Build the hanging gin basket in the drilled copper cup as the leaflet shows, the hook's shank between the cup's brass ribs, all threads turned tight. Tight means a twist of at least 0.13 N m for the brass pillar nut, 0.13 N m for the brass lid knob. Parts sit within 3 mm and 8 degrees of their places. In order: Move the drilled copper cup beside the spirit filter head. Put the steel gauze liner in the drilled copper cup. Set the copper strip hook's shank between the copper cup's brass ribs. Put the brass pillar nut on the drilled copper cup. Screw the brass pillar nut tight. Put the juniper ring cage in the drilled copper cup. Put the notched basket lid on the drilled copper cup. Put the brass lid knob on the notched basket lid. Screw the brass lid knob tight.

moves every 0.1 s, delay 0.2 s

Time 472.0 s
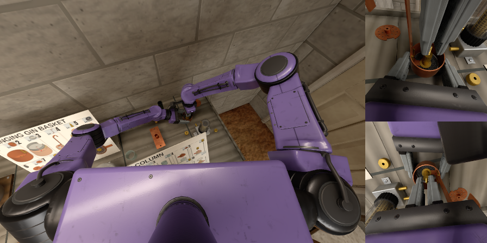C566 R510672340500600500463500593013e568562314 L510683340587547513515500401066e411613283 E498566

R500500500500431500500e513517500
R500500500500427500500
R500500500500427500500e514516498
R501500500500426500500
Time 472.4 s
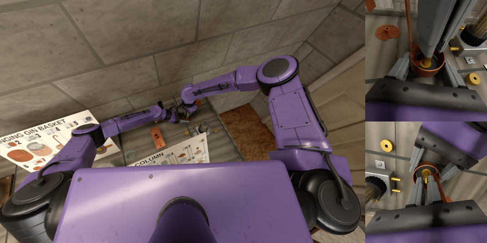C566 R510672340500600500423500564013e570565314 L510683340587547513515500401066e411613283 E498566

R500500500500427500500e511515498
R500500500500426500500
R500500499500426500500e508513498
R500500500500426500500
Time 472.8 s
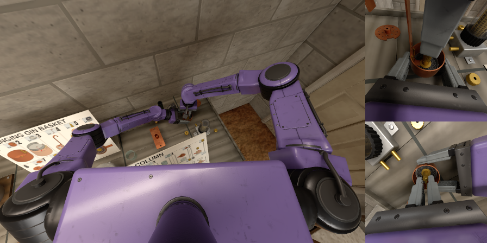C566 R510672340500600500400500492013e574569313 L510683340587547513515500401066e411613283 E498566

R500500499500427500500e506513498
R500500500500427500500
R500500500500427500500e508512497
R500499500500426500500
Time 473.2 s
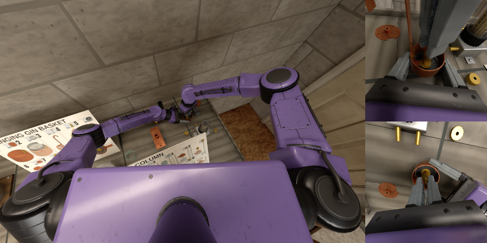C566 R510672340500600500434500425013e576573313 L510683340587547513515500401066e412613283 E498566

R500500500500426500500e507511497
R500500500500426500500
R500500500500427500500e505512497
R500500500500427500500
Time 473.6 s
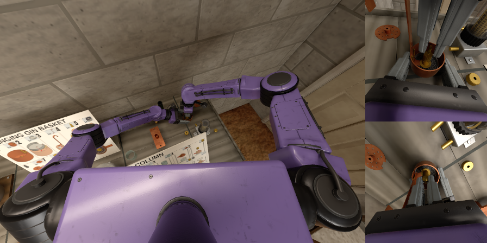C566 R510672340500600500506500400013e578576312 L510683340587547513515500401066e411613283 E498566

R500500500500427500500e505510497
R500500500500426500500
R500500500500426500500e504510497
R500499500500426501500
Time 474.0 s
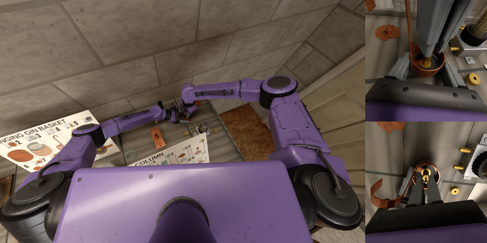C566 R510672340500600499574499432013e579579311 L510683340587547513515500401066e411613283 E498566

R501500499500427501500e505509497
R501500500500427501500
R500500500500430500500e504508497
R500500500500448500500
